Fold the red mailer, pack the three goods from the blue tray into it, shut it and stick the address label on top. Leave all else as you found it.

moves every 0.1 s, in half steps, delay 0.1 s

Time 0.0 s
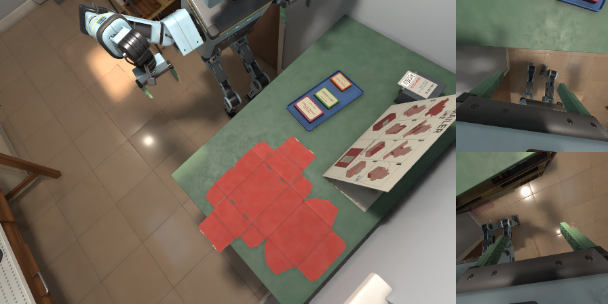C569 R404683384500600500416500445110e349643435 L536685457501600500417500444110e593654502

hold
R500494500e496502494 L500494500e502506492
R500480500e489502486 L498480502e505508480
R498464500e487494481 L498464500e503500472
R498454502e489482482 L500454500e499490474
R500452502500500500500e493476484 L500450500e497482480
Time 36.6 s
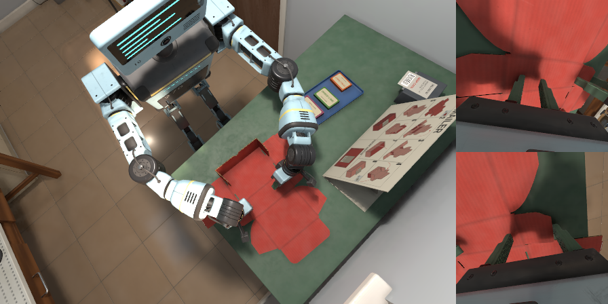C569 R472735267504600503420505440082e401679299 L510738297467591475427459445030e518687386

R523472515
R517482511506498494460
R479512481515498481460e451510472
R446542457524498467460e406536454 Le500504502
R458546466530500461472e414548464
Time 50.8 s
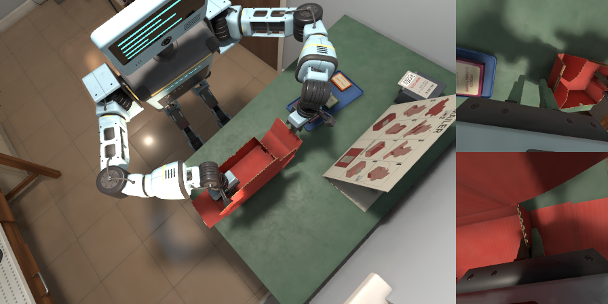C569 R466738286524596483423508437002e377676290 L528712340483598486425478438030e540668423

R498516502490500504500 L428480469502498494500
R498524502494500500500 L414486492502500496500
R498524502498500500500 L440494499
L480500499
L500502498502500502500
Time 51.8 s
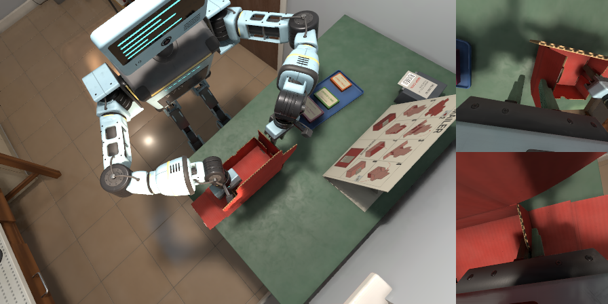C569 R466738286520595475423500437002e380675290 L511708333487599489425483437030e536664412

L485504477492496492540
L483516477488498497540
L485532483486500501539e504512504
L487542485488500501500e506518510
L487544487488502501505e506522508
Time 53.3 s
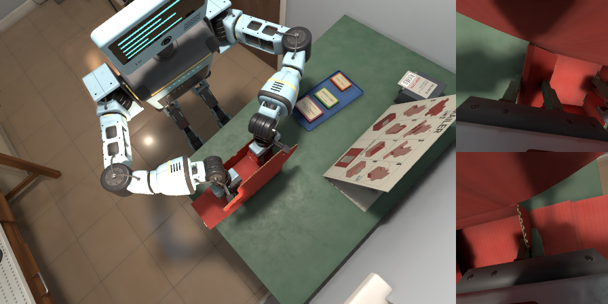C569 R466738286519595474423499437002e380675291 L501727324505599486424495435042e530668400

L494556496e491514486
L498544496e498520494
L504532502e504514504
L510518508500500502490e511506516
L519504511500500500484e513506517
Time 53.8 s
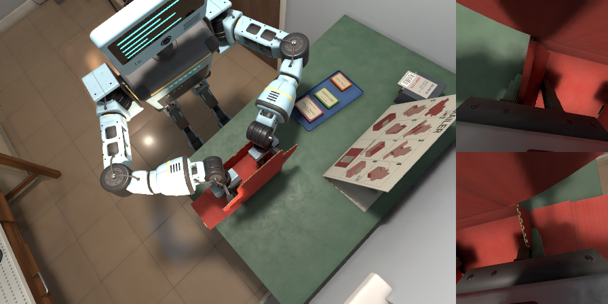C569 R466738286520595474422499437002e380675291 L501737324509599490424500435040e528671397

L521496511500500500461e513498519
L516492505e506496510
R498520502 L508488500e502494504
R496510500504498506500 L502486498
R496502500506498508500 L502484496
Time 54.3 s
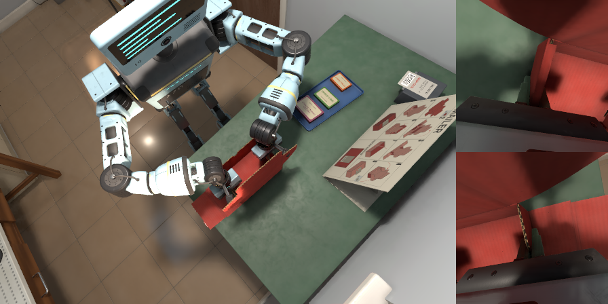C569 R466738286521595476422501437002e379675290 L505737326511599491424502435009e530672400

R496500500
hold
hold
hold
L504494496482498491508
L508494494469500481500
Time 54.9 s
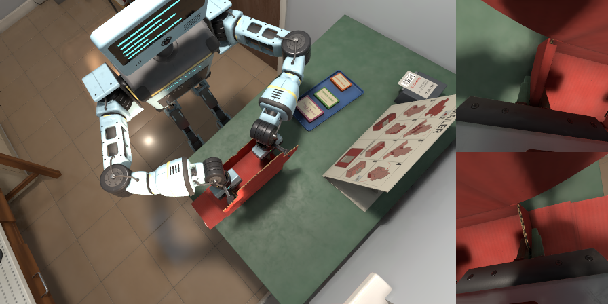C569 R466737286520595477423501436002e380675291 L505736326510599493424503435009e529671399

L508496494465500478508
L506498494467500478500
L506500494471500477500
L504502492471500479500e504498508
L502512494479500485500
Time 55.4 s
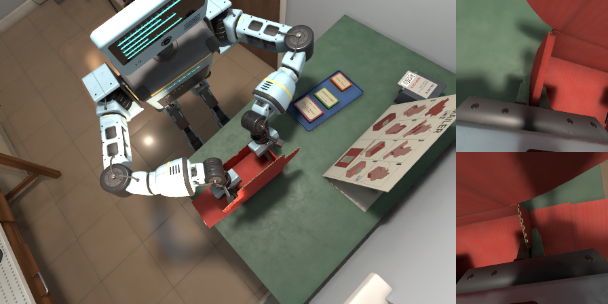C569 R466737286519596478423501436002e380675291 L507735325529590468425501434011e532670404

L502520500
L502528502
L502534502
L502538502
L502540502
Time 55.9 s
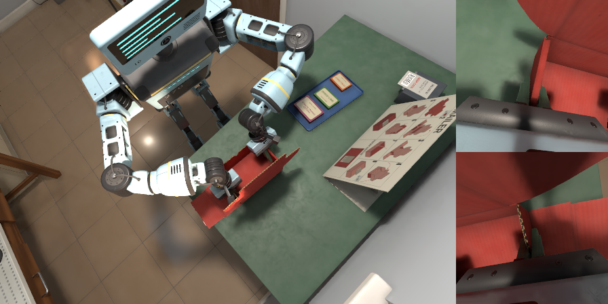C569 R465738286517596477423499437002e381675291 L507735324533586460424499434010e533670405

hold
L502538500
hold
hold
hold
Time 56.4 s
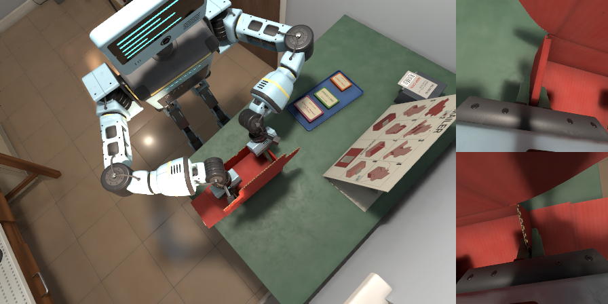C569 R465738286517596477423499437002e381675291 L507736324533586461425499434010e533671404

hold
hold
L502544500
L502548500
L504550500
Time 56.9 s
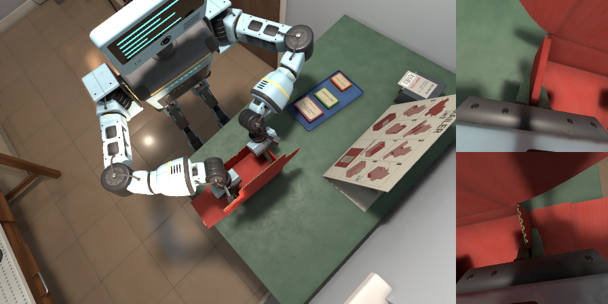C569 R465738286517596477423499437002e381675291 L507736324533586461425499434010e533671404

hold
R504502500 L504548500
hold
hold
R504494500502498498524 L502524502498500496490
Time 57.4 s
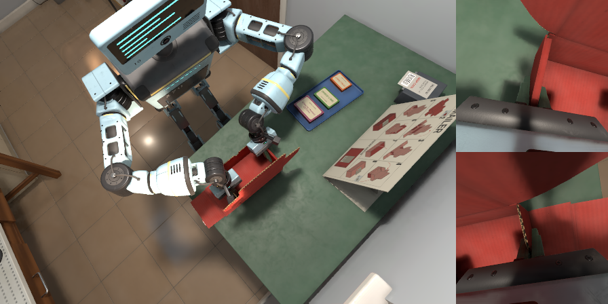C569 R465738286517596477423499437002e381675291 L506736324532586461424499434010e533671404

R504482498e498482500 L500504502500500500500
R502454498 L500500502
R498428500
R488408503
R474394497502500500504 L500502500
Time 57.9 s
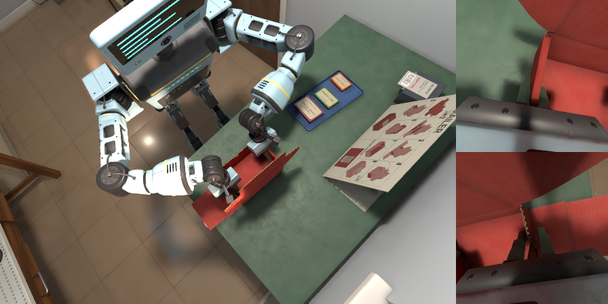C569 R465728286518596478423500436026e379670291 L506736324532586461424499434009e533670405

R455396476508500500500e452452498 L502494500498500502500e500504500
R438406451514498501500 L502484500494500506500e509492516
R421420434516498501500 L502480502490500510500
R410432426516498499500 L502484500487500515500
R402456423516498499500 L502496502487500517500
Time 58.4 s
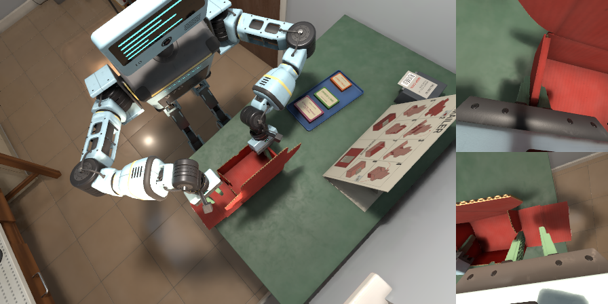C569 R451701278519597486424506436030e365659290 L507733324529586458425493434012e534669408

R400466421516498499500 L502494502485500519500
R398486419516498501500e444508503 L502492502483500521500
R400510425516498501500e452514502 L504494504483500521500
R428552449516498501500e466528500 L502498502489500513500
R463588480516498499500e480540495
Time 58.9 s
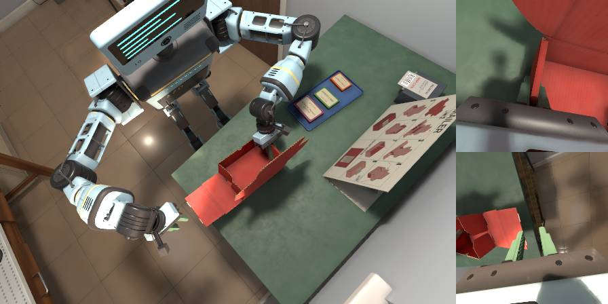C569 R424694257520598503425517436030e348661290 L507731325514583446428471437009e539673419

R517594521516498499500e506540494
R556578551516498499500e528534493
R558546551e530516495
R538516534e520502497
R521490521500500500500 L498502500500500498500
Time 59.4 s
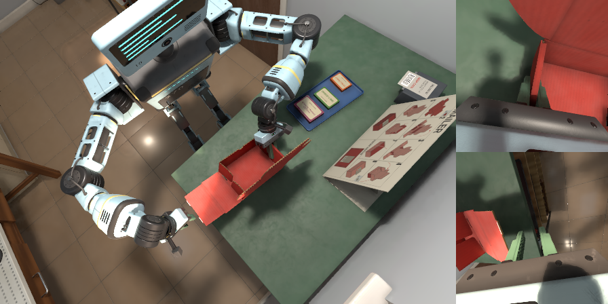C569 R428714262520597517427526437030e350670289 L508731325513582445428469437009e540674420

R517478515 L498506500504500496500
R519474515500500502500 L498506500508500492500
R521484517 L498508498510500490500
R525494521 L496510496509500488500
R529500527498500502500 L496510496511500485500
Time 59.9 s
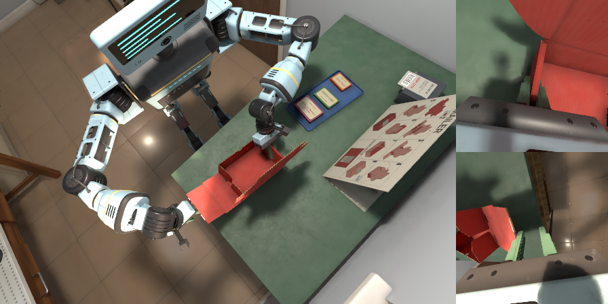C569 R434710267519597517426525437030e354668289 L507733325518584449427477436009e538673416

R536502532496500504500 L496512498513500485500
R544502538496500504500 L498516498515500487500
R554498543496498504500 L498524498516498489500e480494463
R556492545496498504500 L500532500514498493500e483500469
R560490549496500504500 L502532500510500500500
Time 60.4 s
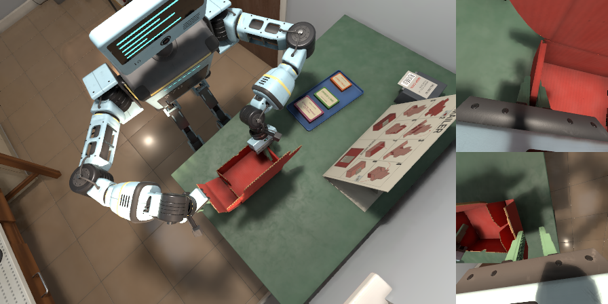C569 R444709276516598513426521436030e362667289 L506734324532585457425496434009e534670406

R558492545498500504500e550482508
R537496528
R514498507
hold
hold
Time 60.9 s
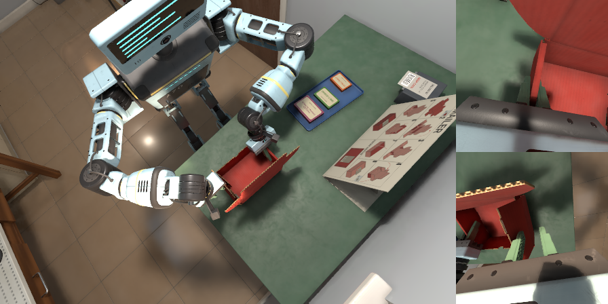C569 R455707285513598511425517436030e372663290 L506734324534585459424499434009e533669405

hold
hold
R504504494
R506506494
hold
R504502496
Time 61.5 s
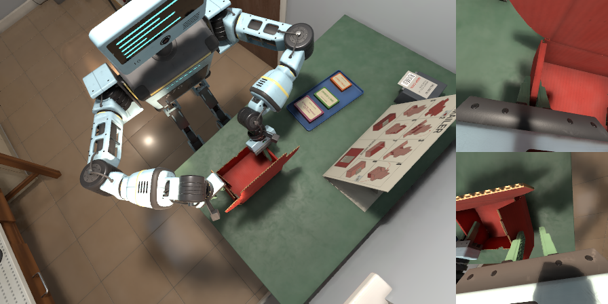C569 R455707285513598511425518436030e373663290 L506734324534585459424499434009e533669405

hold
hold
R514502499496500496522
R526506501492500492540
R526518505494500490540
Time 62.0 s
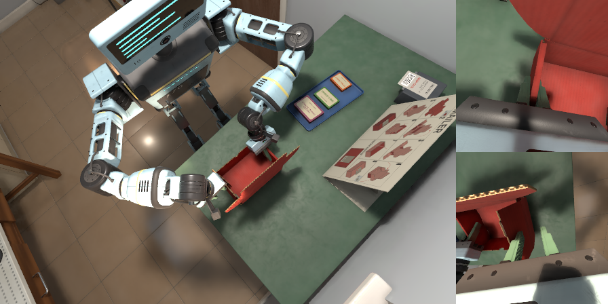C569 R456707285515598510426518435034e373663290 L506734324534585459425499434009e533669405

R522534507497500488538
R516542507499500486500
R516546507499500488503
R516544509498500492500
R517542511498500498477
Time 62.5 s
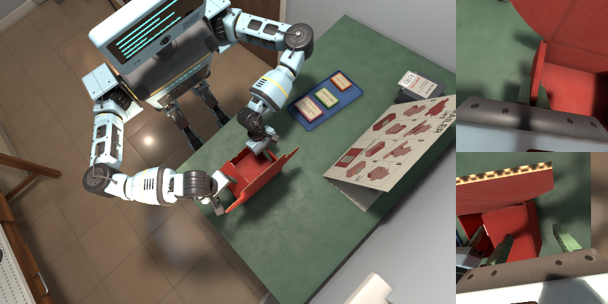C569 R461716288526596506428524435080e371669289 L506734324534585460425499434009e533669404

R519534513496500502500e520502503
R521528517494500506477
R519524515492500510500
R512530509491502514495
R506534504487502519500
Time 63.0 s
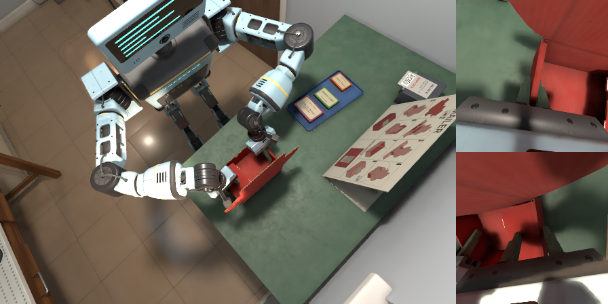C569 R466723292523597501427518434041e376670290 L506734324534585460425499434009e532669404

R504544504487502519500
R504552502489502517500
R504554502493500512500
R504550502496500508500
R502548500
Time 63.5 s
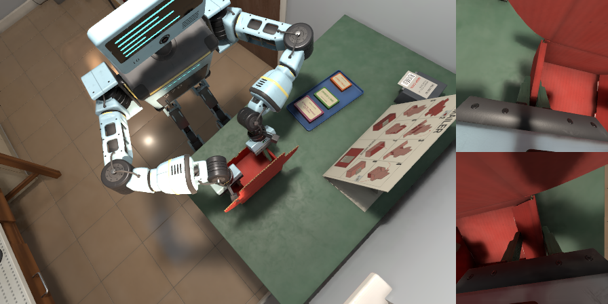C569 R466732292510599489424501435041e384670292 L506734324534585460425499434009e532669404

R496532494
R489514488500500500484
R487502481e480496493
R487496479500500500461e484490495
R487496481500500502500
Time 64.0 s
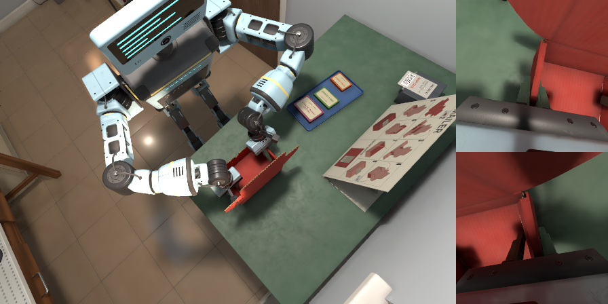C569 R464736290510599489424501435024e383673292 L506734324534585460425499434009e533670405

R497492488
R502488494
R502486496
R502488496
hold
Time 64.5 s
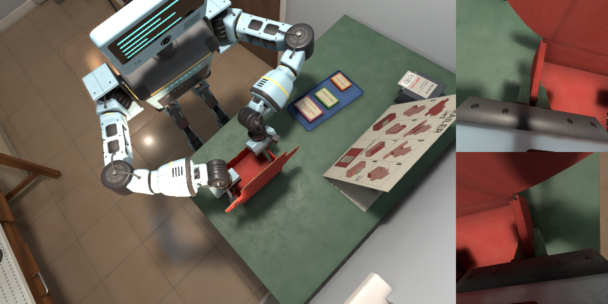C569 R463735289507599487424497435009e383671292 L506734324533585459425498434009e533670405

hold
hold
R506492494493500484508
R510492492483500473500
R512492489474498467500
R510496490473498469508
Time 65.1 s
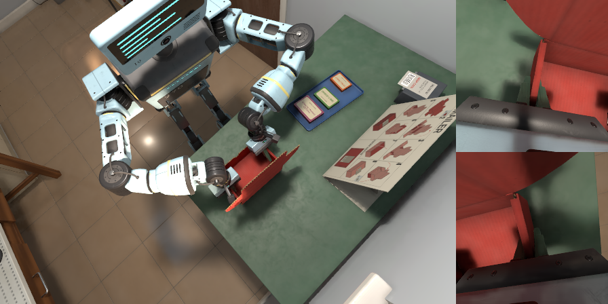C569 R463735288510598482424496436010e381671291 L506734324533585459425497434009e533670405

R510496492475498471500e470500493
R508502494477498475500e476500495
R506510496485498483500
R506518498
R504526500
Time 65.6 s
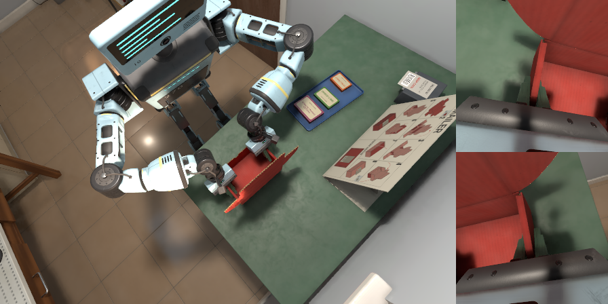C569 R464735286533586461424500435011e374671290 L506734323534585460425500434009e532669404

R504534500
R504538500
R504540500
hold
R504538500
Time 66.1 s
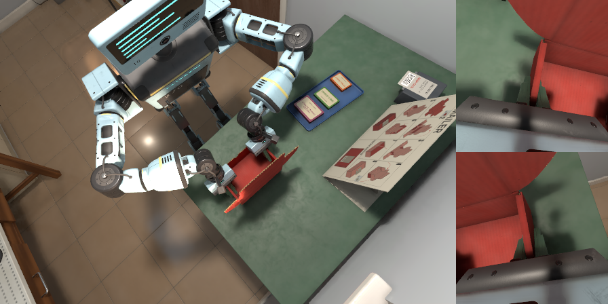C569 R465735286533586461424500435010e374672289 L506734323534585460425499434009e532670404

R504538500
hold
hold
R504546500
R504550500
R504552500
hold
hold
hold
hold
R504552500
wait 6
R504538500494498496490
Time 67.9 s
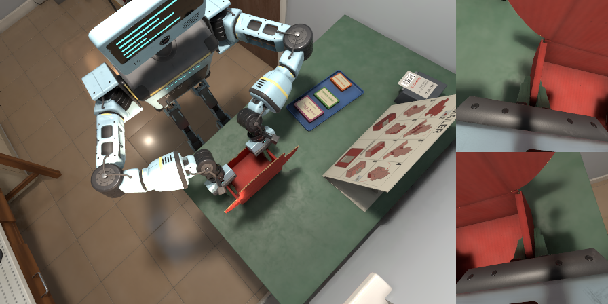C569 R465735286533586462424500435010e374672289 L506734323534585460425499434009e532670404

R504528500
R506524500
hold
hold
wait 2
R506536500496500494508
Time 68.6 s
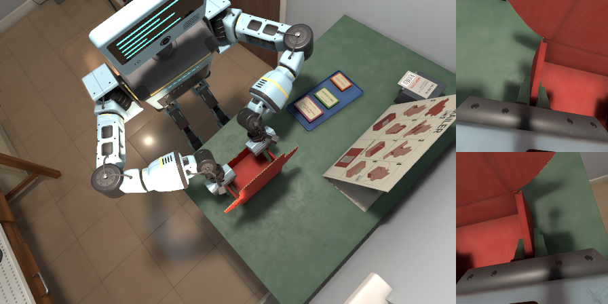C569 R464735286532586462424500435010e374672289 L506734323534585460425499434009e532669404

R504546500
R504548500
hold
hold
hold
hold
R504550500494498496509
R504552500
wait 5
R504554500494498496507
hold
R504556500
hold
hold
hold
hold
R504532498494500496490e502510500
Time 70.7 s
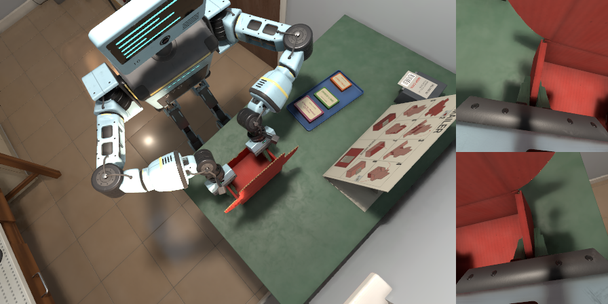C569 R464735286533586462424500435010e374673289 L506734323534585460425499434009e532670404

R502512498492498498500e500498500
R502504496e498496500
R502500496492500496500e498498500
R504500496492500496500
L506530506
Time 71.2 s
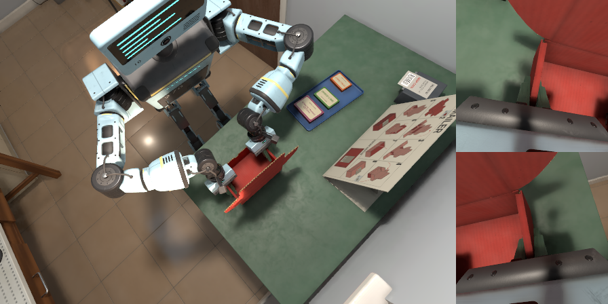C569 R464735287531587461424498435009e375671290 L506734323534585460424499434009e532669404

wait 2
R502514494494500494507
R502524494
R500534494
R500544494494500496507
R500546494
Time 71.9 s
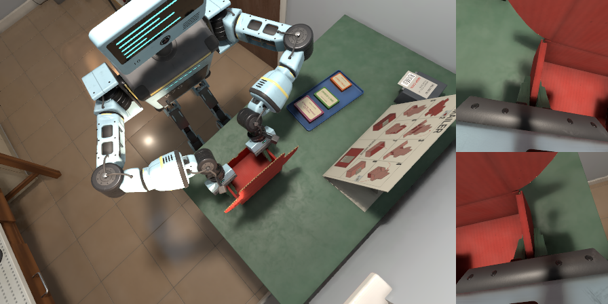C569 R464735286532586460424498435010e375672290 L506734323534585460425499434009e532669404

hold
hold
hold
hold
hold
